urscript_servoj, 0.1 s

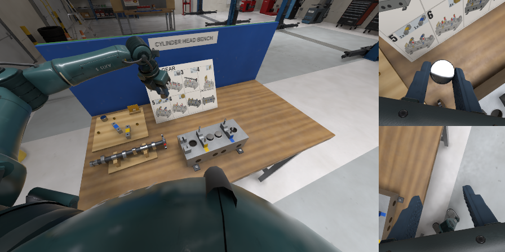R joints 76 80 -40 117 -93 115 62, 376 -418 389, 28 -15 -95, -51 -86 -1, 58. L joints 87 47 -83 94 -104 76 34, 571 219 238, 36 -9 -93, -24 -97 0, 32. Torso joints 463. Base. Head 10 49. Camera 106 14 568, 65 12 -75, 18 -98 0
servoj([1.3348, 1.4003, -0.7022, 2.0391, -1.6225, 2.0088, 1.0768]) # right
rq_move(119) # right
servoj([1.5139, 0.8192, -1.4499, 1.6380, -1.8113, 1.3296, 0.5880]) # left
rq_move(182) # left
set_torso([0.463])
set_base([0.000, 0.000, 0.0000])
set_head([0.1767, 0.8490])

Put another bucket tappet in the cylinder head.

servoj([1.3381, 1.3979, -0.7004, 2.0372, -1.6215, 2.0135, 1.0767]) # right
servoj([1.5313, 0.7175, -1.4705, 1.6463, -1.7891, 1.3120, 0.5619]) # left
rq_move(255) # left
set_torso([0.462])
